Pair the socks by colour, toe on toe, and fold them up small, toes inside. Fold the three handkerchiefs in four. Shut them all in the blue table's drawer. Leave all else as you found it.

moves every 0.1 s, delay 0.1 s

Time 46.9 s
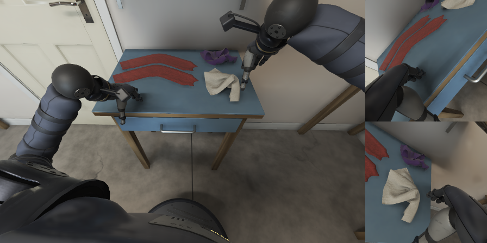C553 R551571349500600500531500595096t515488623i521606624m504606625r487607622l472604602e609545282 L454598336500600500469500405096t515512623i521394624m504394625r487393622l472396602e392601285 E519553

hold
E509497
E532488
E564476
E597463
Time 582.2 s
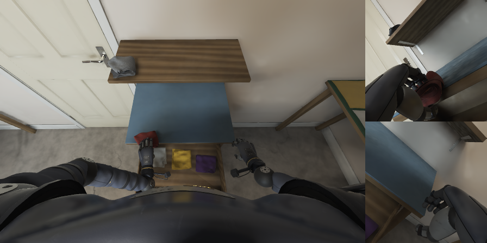C562 R570681303498597525491474596036t515521625i521573625m504572625r487573622l472575609e627594229 L455700317490564576509577436045t515484625i521423626m504424626r487425622l473422609e418622267 E500562

L500498501t500496500i500506500m500506500r500506500l500506500
L500498501t500496500i500506500m500506500r500506500l500506500
L500498501t500495500i500506500m500506500r500506500l500505500
L499498501t500495500i500507500m500507500r500506500l500505500
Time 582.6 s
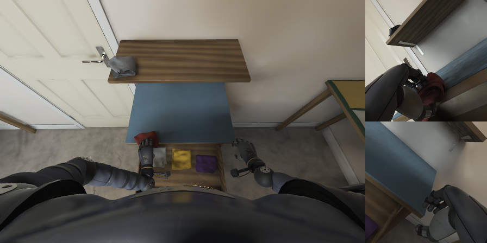C562 R570681303498597525491474596036t515521625i521573625m504572625r487573622l472575609e627594229 L455698317490564576509577436034t515479625i521429626m504430626r487432622l473430609e417621267 E500562

L499498501t500495500i500507500m500507499r500506500l500505500
L500498501t500495500i500507499m500507499r500506499l500505500
L500498501t500495500i500508499m500507499r500507499l500504500
L500498501t500494499i500507499m500506499r500506500l500504500
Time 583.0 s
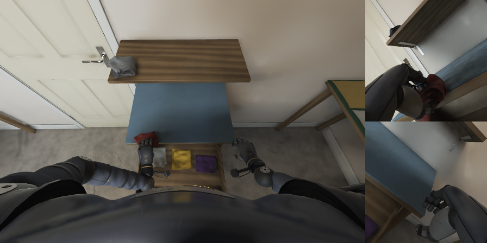C562 R570681303498597525491474596036t515521625i521573625m504572625r487573622l472575609e627594229 L455698318490564576509577436024t515474625i521435626m504436626r487438622l473435609e416621268 E500562

L500499500t499494500i500506500m500506500r500505500l500504500
L500500499t499494500i500506500m500506500r500506500l500504500
Lt500494499i500507499m500507499r500507499l500504500
Lt500492499i500509499m500508498r501507499l500504500
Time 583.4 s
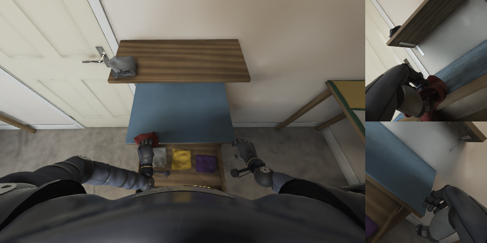C562 R570681303498597525491474596036t515521625i521573625m504572625r487573622l472575609e627594229 L455697318490564576509577436016t515471625i521439627m504440627r487443622l473440609e416621268 E500562

Lt500496499m501508498r501507499l500504500
Lt500493498i499506498m501504498r501504499l500506500
Lt500487497i499509497m501506498r500505499l500506500
Lt500491498m500504498r500505499l500505500
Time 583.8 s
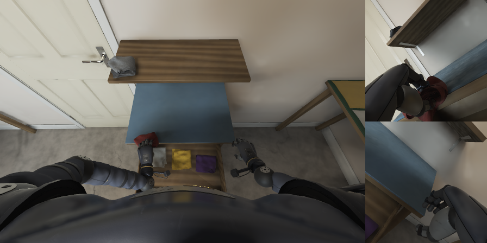C562 R570681303498597525491474596036t515521625i521573625m504572625r487573622l472575609e627594229 L455697318490564576508577437014t516471625i521442627m504442627r487447623l473446609e416621268 E500562

Lt500486497i500511497m500506498r501504498l500503500
Lt501482495i499514496m500508497r501505498
Lt501481494
Lt499495499i499507498m500504498r500503499
Lt500489498i499510497m501505498r501504498l500501500
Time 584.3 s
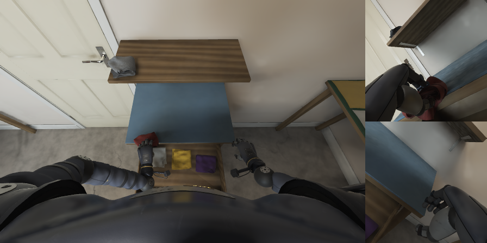C562 R570681303498597525491474596036t515521625i521573625m504572625r487573622l472575609e627594229 L455697318490564576508577437012t516469625i521442627m503443627r487447623l473450609e416621268 E500562

Lt501483496i499513496m501507497r501505498
Lt500492498i500508498m501504498r501503499
Lt500487497i500511497m500506498r501504498
Lt501482494i499514495m500508497r501505498
Lt501479494i498515495
hold
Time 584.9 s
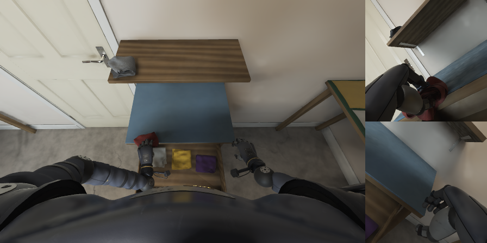C562 R570681303498597525491474596036t515521625i521573625m504572625r487573622l472575609e627594229 L455697318490564576508577437010t515468625i521442627m503443627r487448623l473451609e416621268 E500562

Lt501480494i499515495
hold
L499502500m501508497
hold
L500500500
L500495499t501480494m501509496
L500491498499501500500
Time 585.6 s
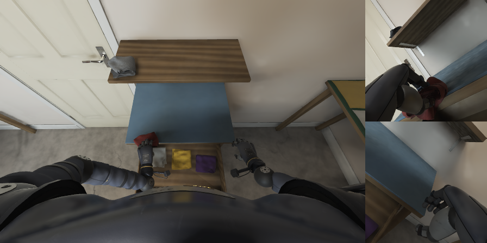C562 R570681303498597525491474596036t515521625i521573625m504572625r487573622l472575609e627594229 L455695317490564576508577436009t516468625i522443627m504444627r487448623l473451609e415620268 E500562

L500489498
L501489498500501500500i499515495
L502488498501501500500e490496497
L502487499501502500500e489496495
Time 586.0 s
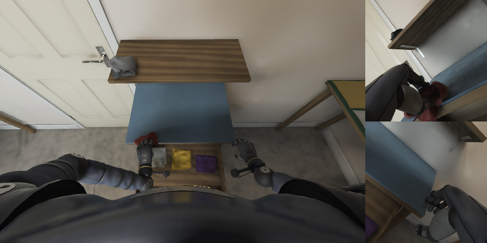C562 R570681303498597525491475596036t515521625i521573625m504572625r487573622l472575609e627594229 L456691317491564576507576436009t516468626i523444627m504445627r487449622l473451609e411618268 E500562

L501488499
L500490499
hold
hold
